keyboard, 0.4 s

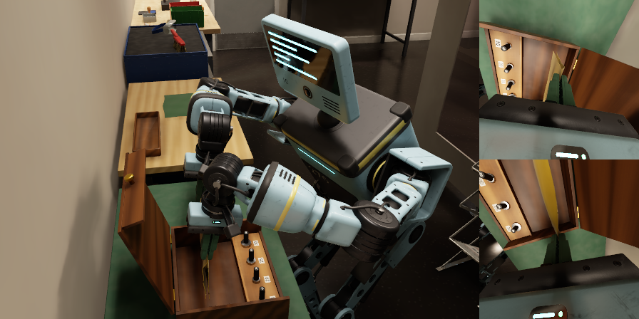R -104 664 925, -20 98 -3, -97 -20 -17, 2. L -74 665 716, -20 98 -2, -96 -20 -17, 3. Base. Camera 871, 0 51 86, 100 0 0

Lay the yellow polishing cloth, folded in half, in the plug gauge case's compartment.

R> a24 f49 s7 x2 L> a23 f49 s6 z3
